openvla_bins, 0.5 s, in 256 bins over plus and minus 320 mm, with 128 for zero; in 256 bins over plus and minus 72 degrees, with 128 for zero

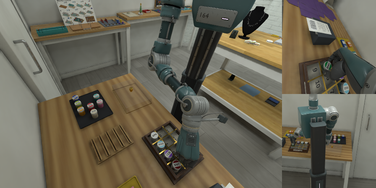R 178 253 519, -3 72 70, -18 68 -71, 19, tips 15 23 124, 15 69 125, 6 45 63, -10 43 56, -22 42 51. Base. Camera 586, 4 -72 -69

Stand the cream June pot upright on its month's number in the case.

113 113 125 128 128 128 85 128 125 128 128 132 128 128 128 131 128 127 130 128 127 130 128 128 128
